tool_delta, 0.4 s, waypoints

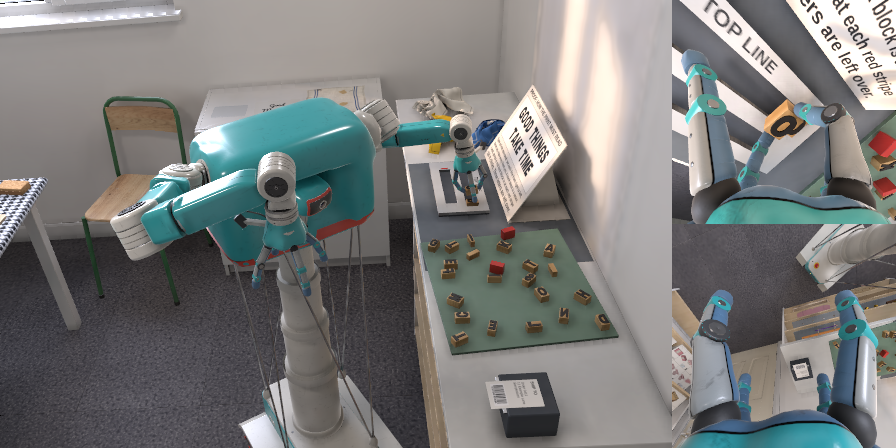R -153 848 1044, 0 100 1, 88 0 48, 126, tips 0 -73 123, 72 0 123, 0 72 123, -72 0 123. L 341 1227 1874, 18 98 -4, 98 -18 -1, 35, tips 0 24 124, 90 0 114, 0 -25 123, -91 0 113. Base. Camera 1288, -4 58 81, 100 8 0

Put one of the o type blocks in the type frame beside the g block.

R500500500 L497497516500499501485t500497499i503500497m500505498r501500500 B500500500
